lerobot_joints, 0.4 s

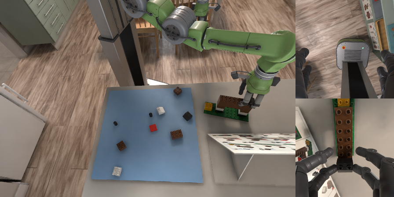R joints 9 50 4 44 138 122 32, 670 -290 987, 0 0 -100, -13 99 0, 40, tips 19 -28 146, 18 28 146, -18 21 146, -18 -21 146. L joints -15 -48 81 76 125 141 -129, 370 118 987, 0 0 -100, 0 -100 0, 126, tips 18 74 147, 18 -74 147, -18 -74 147, -18 74 147. Torso joints 819. Base. Camera 526 -744 1565, -33 46 -83, 90 42 -13
{"right_j1.pos": 8.9, "right_j2.pos": 50.3, "right_j3.pos": 4.1, "right_j4.pos": 44.2, "right_j5.pos": 138.0, "right_j6.pos": 122.1, "right_j7.pos": 31.6, "right_grip.pos": 31, "right_thumb_x.pos": 18.7, "right_thumb_y.pos": -27.8, "right_thumb_z.pos": 146.4, "right_index_x.pos": 18.4, "right_index_y.pos": 27.9, "right_index_z.pos": 146.4, "right_middle_x.pos": -18.4, "right_middle_y.pos": 21.2, "right_middle_z.pos": 145.7, "right_ring_x.pos": -18.4, "right_ring_y.pos": -21.2, "right_ring_z.pos": 146.3, "left_j1.pos": -15.4, "left_j2.pos": -47.5, "left_j3.pos": 80.9, "left_j4.pos": 76.2, "left_j5.pos": 125.1, "left_j6.pos": 141.2, "left_j7.pos": -129.4, "left_grip.pos": 100, "left_thumb_x.pos": 18.4, "left_thumb_y.pos": 74.0, "left_thumb_z.pos": 146.6, "left_index_x.pos": 18.4, "left_index_y.pos": -74.1, "left_index_z.pos": 146.5, "left_middle_x.pos": -18.4, "left_middle_y.pos": -74.1, "left_middle_z.pos": 146.5, "left_ring_x.pos": -18.4, "left_ring_y.pos": 74.1, "left_ring_z.pos": 146.5, "t1.pos": 819.2, "forward.pos": 0.0, "left.pos": 0.0, "turn_left.pos": 0.0}

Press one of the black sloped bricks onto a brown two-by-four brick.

{"right_j1.pos": 8.8, "right_j2.pos": 52.8, "right_j3.pos": 1.4, "right_j4.pos": 41.1, "right_j5.pos": 140.0, "right_j6.pos": 118.0, "right_j7.pos": 34.1, "right_grip.pos": 32, "right_thumb_x.pos": 18.7, "right_thumb_y.pos": -27.9, "right_thumb_z.pos": 146.5, "right_index_x.pos": 18.4, "right_index_y.pos": 27.9, "right_index_z.pos": 146.4, "right_middle_x.pos": -18.4, "right_middle_y.pos": 4.5, "right_middle_z.pos": 139.7, "right_ring_x.pos": -18.4, "right_ring_y.pos": -4.4, "right_ring_z.pos": 140.3, "left_j1.pos": -15.4, "left_j2.pos": -47.3, "left_j3.pos": 80.9, "left_j4.pos": 75.9, "left_j5.pos": 125.1, "left_j6.pos": 141.3, "left_j7.pos": -129.5, "left_grip.pos": 100, "left_thumb_x.pos": 18.4, "left_thumb_y.pos": 74.0, "left_thumb_z.pos": 146.6, "left_index_x.pos": 18.4, "left_index_y.pos": -74.1, "left_index_z.pos": 146.5, "left_middle_x.pos": -18.4, "left_middle_y.pos": -74.1, "left_middle_z.pos": 146.5, "left_ring_x.pos": -18.4, "left_ring_y.pos": 74.1, "left_ring_z.pos": 146.5, "t1.pos": 819.1, "forward.pos": -0.1, "left.pos": 0.0, "turn_left.pos": 0.0}
